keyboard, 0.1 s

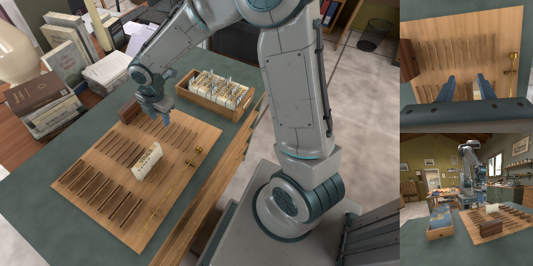R -145 559 467, -1 100 7, 85 5 -53, 44. Base. Camera 697, -1 81 59, 100 2 0

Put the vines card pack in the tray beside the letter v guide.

> a9 f1 s22 k1
